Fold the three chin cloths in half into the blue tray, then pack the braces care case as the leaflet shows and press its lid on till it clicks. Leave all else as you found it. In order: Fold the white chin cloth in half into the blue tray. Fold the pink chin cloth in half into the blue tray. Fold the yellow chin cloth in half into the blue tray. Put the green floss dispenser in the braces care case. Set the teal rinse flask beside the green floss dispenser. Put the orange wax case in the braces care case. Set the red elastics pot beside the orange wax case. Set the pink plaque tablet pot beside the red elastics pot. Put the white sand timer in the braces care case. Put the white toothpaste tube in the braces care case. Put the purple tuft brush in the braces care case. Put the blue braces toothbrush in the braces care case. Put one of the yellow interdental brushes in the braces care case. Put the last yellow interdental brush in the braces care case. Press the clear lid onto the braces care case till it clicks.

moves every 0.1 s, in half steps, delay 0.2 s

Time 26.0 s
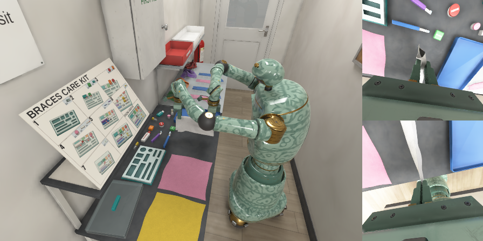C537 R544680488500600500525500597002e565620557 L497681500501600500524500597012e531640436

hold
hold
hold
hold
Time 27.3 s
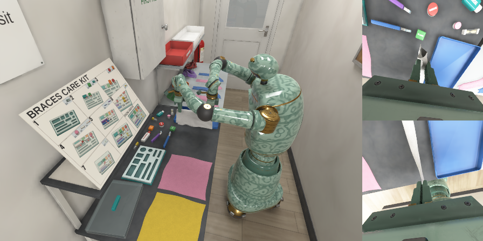C537 R545680513500600500525500597002e566620585 L497681525501600500525500597012e531640465

B505473499
hold
hold
hold
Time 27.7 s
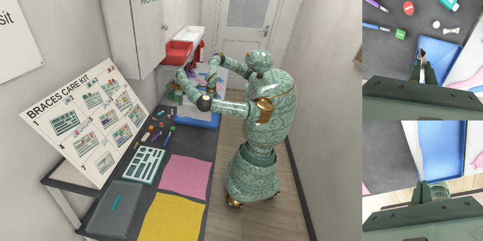C537 R546680530500600499525501597002e566620598 L498681542501600500525500597012e531640478

hold
hold
hold
hold
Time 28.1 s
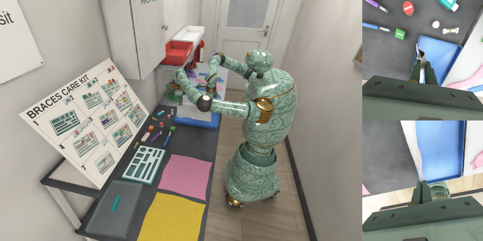C537 R546680528500600500525500597002e566620598 L498681541501600500525500597012e531640477

hold
hold
hold
hold
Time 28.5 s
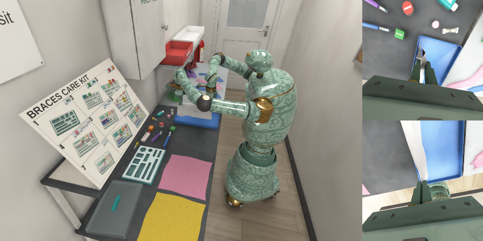C537 R546680528500600500525500597002e566620598 L498681541501600500525500597012e531640477

hold
hold
hold
hold
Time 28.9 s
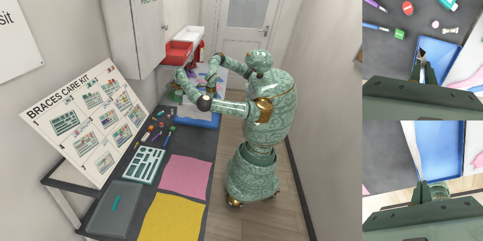C537 R546680528500600500525500597002e566620598 L498681541501600500525500597012e531640477

hold
hold
hold
hold
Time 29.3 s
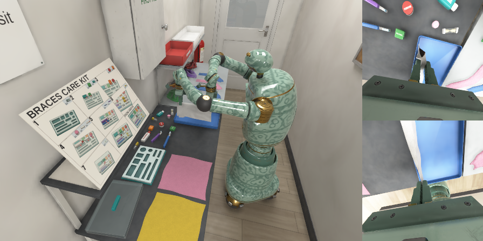C537 R546680528500600500525500597002e566620598 L498681541501600500525500597012e531640477

hold
hold
hold
hold
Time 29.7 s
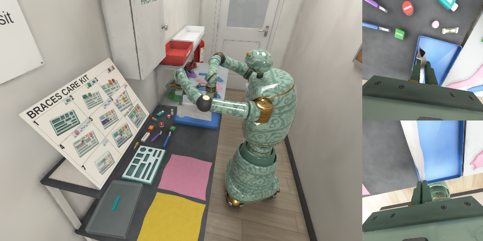C537 R546680528500600500525500597002e566620598 L498681541501600500525500597012e531640477

hold
hold
hold
hold
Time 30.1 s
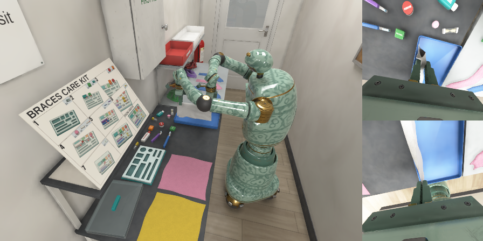C537 R546680528500600500525500597002e566620598 L498681541501600500525500597012e531640477

hold
hold
hold
hold
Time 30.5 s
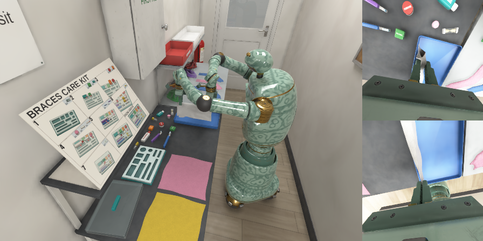C537 R546680528500600500525500597002e566620598 L498681541501600500525500597012e531640477

hold
hold
hold
hold
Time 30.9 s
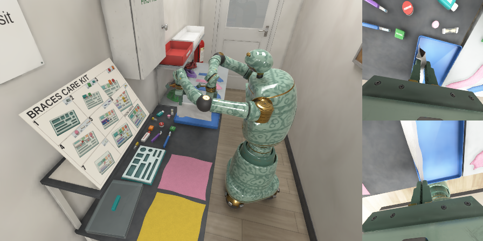C537 R546680528500600500525500597002e566620598 L498681541501600500525500597012e531640477

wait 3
R504504499 L506504499
R508510498 L510510498
R514518499 L512516497
R516524499 L514522497
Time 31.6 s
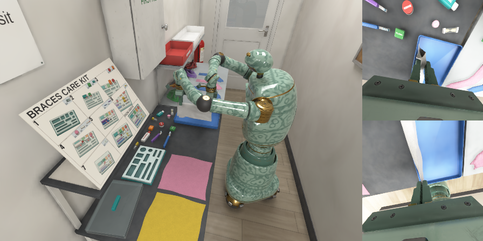C537 R546681528500600500525500597002e566621598 L499682540501600500525500597012e531641476

R514528499500498500500 L516526499500498500500
R515528501 L515528501
R511530504 L511530502498500500500
R508530507 L507530505
